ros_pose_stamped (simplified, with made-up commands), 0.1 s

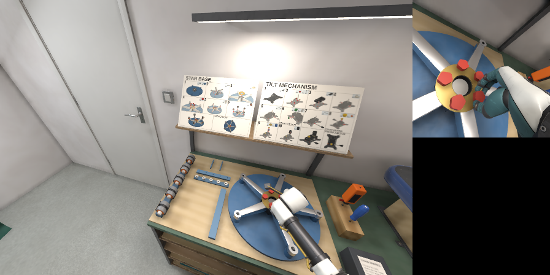R 382 -487 113, 0 1 -100, 62 -79 0, 18, tips 15 30 124, 25 62 125, 6 64 125, -10 40 63, -21 39 57. Base. Head -13 35. Camera 77 -24 817, 80 -18 -58, -22 -98 0
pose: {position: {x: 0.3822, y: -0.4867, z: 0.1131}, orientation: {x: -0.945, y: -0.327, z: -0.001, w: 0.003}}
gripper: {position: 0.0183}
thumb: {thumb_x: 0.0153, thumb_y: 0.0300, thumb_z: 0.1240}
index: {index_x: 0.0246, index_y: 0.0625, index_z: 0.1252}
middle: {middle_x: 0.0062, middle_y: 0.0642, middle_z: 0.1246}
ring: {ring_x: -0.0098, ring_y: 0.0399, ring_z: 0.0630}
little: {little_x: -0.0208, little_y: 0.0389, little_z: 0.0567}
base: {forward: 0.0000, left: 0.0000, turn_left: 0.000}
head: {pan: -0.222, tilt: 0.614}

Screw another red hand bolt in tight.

pose: {position: {x: 0.3822, y: -0.4878, z: 0.1139}, orientation: {x: -0.987, y: -0.159, z: -0.001, w: 0.001}}
gripper: {position: 0.0020}
thumb: {thumb_x: 0.0201, thumb_y: 0.0689, thumb_z: 0.1041}
index: {index_x: 0.0209, index_y: 0.0425, index_z: 0.1169}
middle: {middle_x: 0.0050, middle_y: 0.0452, middle_z: 0.1157}
ring: {ring_x: -0.0098, ring_y: 0.0399, ring_z: 0.0600}
little: {little_x: -0.0201, little_y: 0.0399, little_z: 0.0542}
base: {forward: -0.0001, left: -0.0001, turn_left: 0.000}
